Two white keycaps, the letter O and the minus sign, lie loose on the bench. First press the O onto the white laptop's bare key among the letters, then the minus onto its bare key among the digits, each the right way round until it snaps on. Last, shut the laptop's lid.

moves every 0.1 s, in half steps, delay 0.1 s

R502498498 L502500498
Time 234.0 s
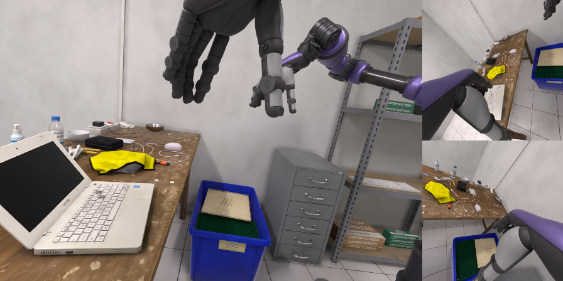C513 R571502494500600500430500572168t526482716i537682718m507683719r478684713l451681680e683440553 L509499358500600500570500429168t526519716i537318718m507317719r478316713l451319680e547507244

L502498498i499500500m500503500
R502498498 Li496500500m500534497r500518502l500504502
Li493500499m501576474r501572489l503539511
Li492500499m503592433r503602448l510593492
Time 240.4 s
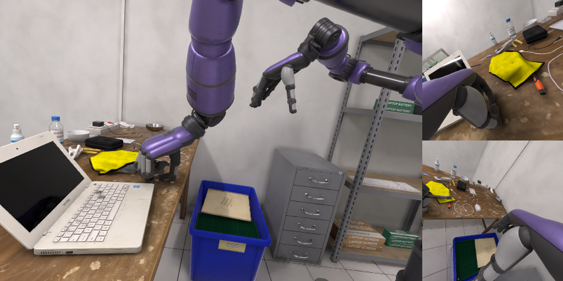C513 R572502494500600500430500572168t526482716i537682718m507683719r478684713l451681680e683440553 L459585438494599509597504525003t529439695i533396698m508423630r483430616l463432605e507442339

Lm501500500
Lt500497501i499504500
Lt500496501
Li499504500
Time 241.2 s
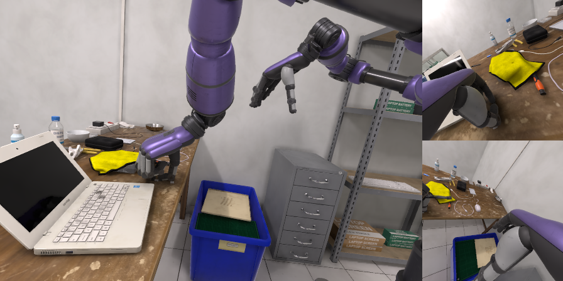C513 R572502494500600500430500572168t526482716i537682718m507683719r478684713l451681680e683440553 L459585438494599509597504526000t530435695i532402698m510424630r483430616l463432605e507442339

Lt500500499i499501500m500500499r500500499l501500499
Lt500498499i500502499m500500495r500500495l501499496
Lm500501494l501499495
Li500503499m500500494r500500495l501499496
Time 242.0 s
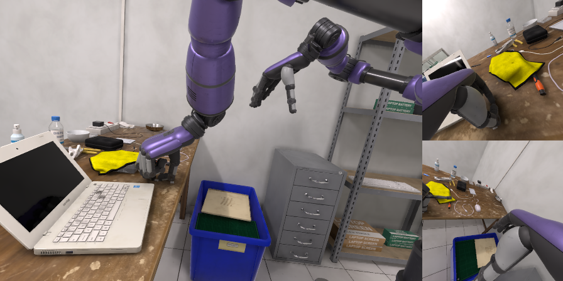C513 R572502494500600500430500572168t526482716i537682718m507683719r478684713l451681680e683440553 L459585438494599509597504526000t529435695i531403697m511424619r483429606l463430596e507442339

L504504496
L504498496m500499498r499498498
L504490496
L502482496
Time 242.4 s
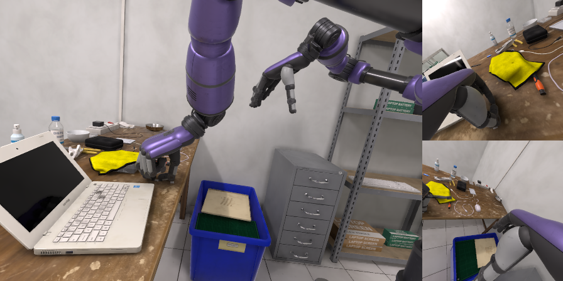C513 R571503494500600500430500572168t526482716i537682718m507683719r478684713l451681680e683440553 L459585438494599509597504526000t529436696i531403698m511423615r482428603l462429593e507442339

L502476498t501496499m500500499r500499499
L502470498
L500460498
L498444494
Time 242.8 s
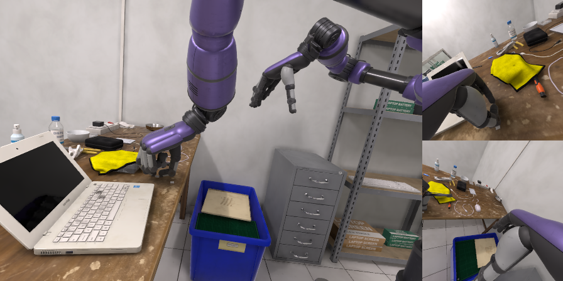C513 R571502494500600500430500572168t526482716i537682718m507683719r478684713l451681680e683440553 L459580438494599509597504526000t529435696i531403698m511423614r483427602l462429593e507440337

L498434490
L491440478
L481452463
L470472445
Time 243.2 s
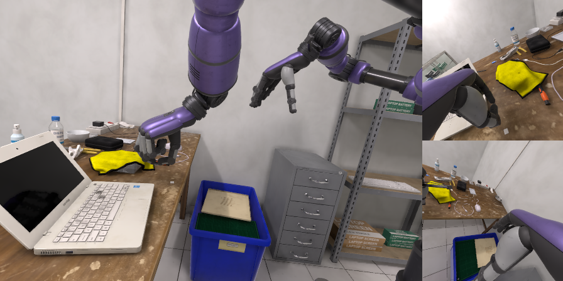C513 R572502494500600500430500572168t526482716i537682718m507683719r478684713l451681680e683440553 L458567435493599509597504525000t529435696i531403698m511423614r483427602l462429593e509434331

L462488429
L456498417
L452500413
L451500411e501526448
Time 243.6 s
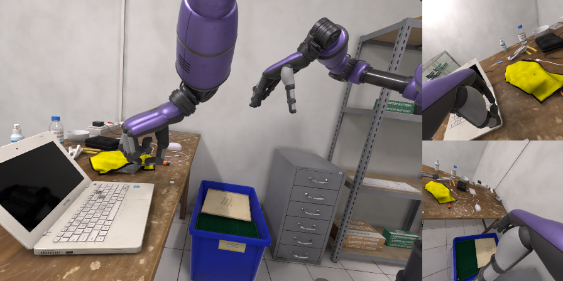C513 R571502494500600500430500572168t526482716i537682718m507683719r478684713l451681680e683440553 L449565419494599509597503525000t529435696i531403698m511423614r483427602l462429593e510434315

L452500413e501530454
L456500415498498502500
L458498423
L466500433
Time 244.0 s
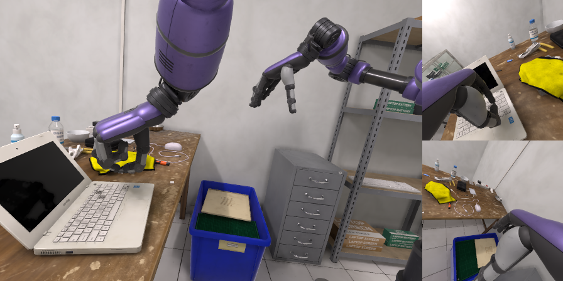C513 R571502494500600500430500572168t526482716i537682718m507683719r478684713l451681680e683440553 L438565401495599509597503525000t529435696i531403698m511423614r483427602l462429593e513440296

L471498447
L479498459
L489498474
L496496488
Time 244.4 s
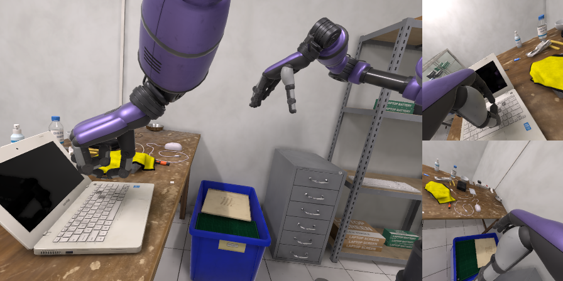C513 R571502494500600500430500572168t526482716i537682718m507683719r478684713l451681680e683440553 L432566391495599509597503525000t529435696i531403698m511423614r483427602l462429593e515444286

L500496496
L502498498498500502500
hold
hold
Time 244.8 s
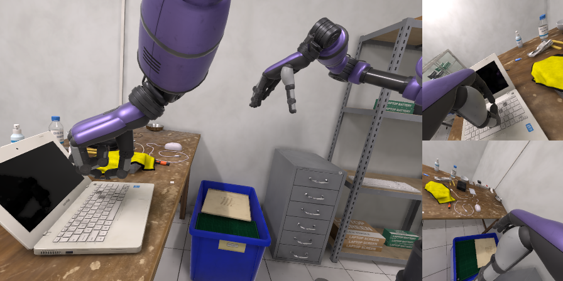C513 R571503494500600500430500572168t526482716i537682718m507683719r478684713l451681680e683440553 L432566390494599508597504525000t529435696i531403698m511423614r483427602l462429593e516444285

hold
hold
L500512498
L500530498t500496499
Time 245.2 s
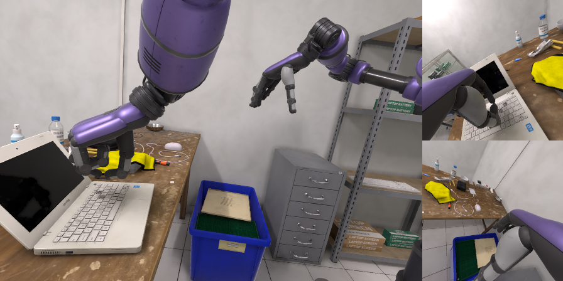C513 R571502494500600500430500572168t526482716i537682718m507683719r478684713l451681680e683440553 L432566390494599508597504525000t529435696i531403698m511423614r483427602l462429593e516444286

L500540498
L502540496
L502530496
L502522496
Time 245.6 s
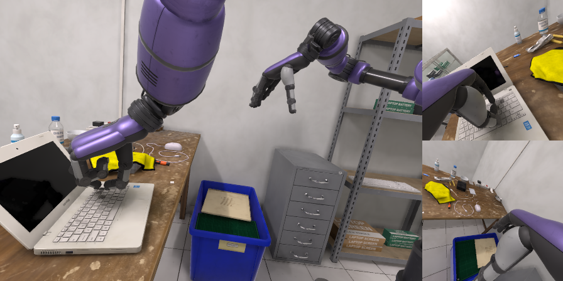C513 R571503494500600500430500572168t526482716i537682718m507683719r478684713l451681680e683440553 L432575390494600508597504525000t529435696i531403698m511423614r483427602l462429593e514446289

L500516498
L502514496500498500500
L502506496
hold
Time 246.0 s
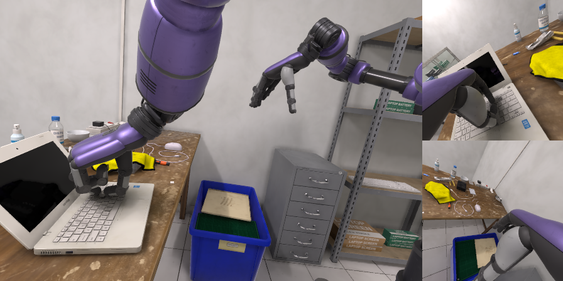C513 R571503494500600500430500572168t526482716i537682718m507683719r478684713l451681680e683440553 L432579390494600508597504526000t529435696i531403698m511423614r483427602l462429593e513447291

hold
hold
hold
hold
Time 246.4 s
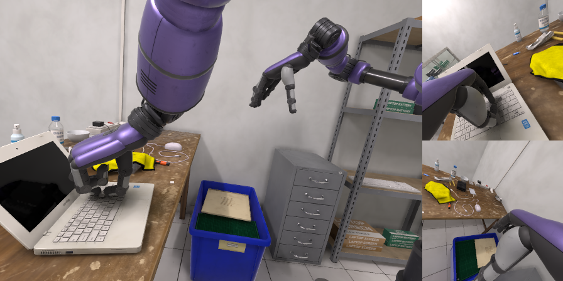C513 R571502494500600500430500572168t526482716i537682718m507683719r478684713l451681680e683440553 L432579390494599508597504526000t529435696i531403698m511423614r483427602l462429593e513447291

hold
hold
L500498496
hold
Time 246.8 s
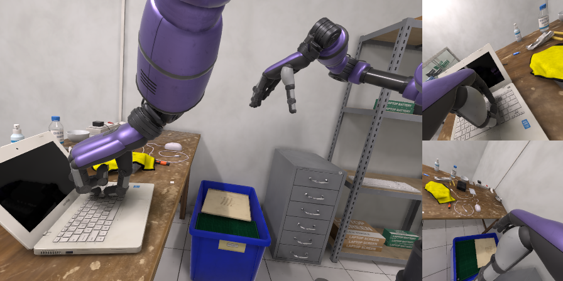C513 R571502494500600500430500572168t526482716i537682718m507683719r478684713l451681680e683440553 L432579390494599508597504526000t529435696i531403698m511423614r483427602l462429593e513447291

L502498496
hold
hold
L504498498
